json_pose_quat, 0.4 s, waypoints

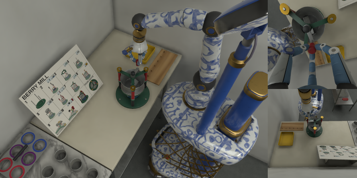R 397 113 247, -1 4 -100, 79 -62 -4, 18, tips 0 -18 146, 15 8 146, -14 8 146. Base. Camera -158 788 1222, 38 -44 -82, -75 -66 1
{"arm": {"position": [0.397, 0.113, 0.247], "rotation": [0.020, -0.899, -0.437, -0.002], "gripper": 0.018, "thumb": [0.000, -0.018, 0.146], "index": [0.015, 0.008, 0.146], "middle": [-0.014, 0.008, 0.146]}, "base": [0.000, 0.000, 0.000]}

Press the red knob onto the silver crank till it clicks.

{"arm": {"position": [0.396, 0.114, 0.231], "rotation": [0.020, -0.899, -0.438, -0.001], "gripper": 0.003, "thumb": [0.000, -0.003, 0.139], "index": [-0.004, -0.002, 0.135], "middle": [0.004, -0.005, 0.134]}}
